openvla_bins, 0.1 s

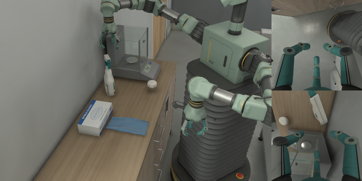R -151 -277 1644, 2 81 59, -78 -35 52, 80, tips 0 -48 147, 41 24 146, -41 24 146. L 250 177 1185, 2 81 59, -7 -58 81, 42, tips 0 29 146, 25 -15 146, -25 -15 146. Camera 1047, -2 -81 -59

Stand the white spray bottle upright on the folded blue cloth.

126 133 121 128 129 130 143 128 128 128 128 128 128 128 128 128 128 128 128 128 128 128 77 128 128 128 128 128 128 128 128 128
